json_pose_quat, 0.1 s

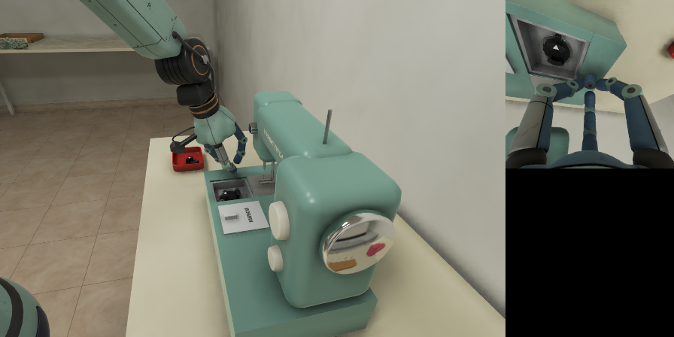R 430 224 107, 36 10 -93, 21 96 19, 16, tips 0 -18 146, 15 11 146, -10 6 144. Base. Camera 293 -342 447, 27 81 -52, 95 -30 2
{"arm": {"position": [0.430, 0.224, 0.107], "rotation": [0.178, 0.124, 0.973, 0.074], "gripper": 0.016, "thumb": [0.000, -0.018, 0.146], "index": [0.015, 0.011, 0.146], "middle": [-0.010, 0.006, 0.144]}, "base": [0.000, 0.000, 0.000]}

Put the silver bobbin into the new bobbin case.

{"arm": {"position": [0.421, 0.198, 0.104], "gripper": 0.001, "thumb": [0.000, -0.012, 0.144], "index": [0.010, 0.005, 0.143]}}
